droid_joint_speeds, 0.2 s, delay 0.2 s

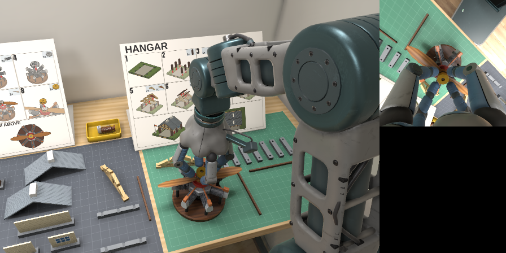R joints 61 -60 12 118 0 50 -78, 474 -146 115, 0 1 -100, 21 98 0, 32, tips 0 -25 158, 26 0 157, 0 26 157, -25 0 158. Torso joints 574. Base. Camera 74 101 688, 65 -33 -68, -42 -91 5

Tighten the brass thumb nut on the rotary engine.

[0.17, -0.24, 0.07, -0.11, 0.04, 0.03, -1.54, 0.87, 0.000, 0.012, 0.000, 0.000, 0.000, 0.000, 0.000, -0.008, 0.000, 0.010, 0.000, 0.000, -0.001, 0.000, 0.000, 0.00]
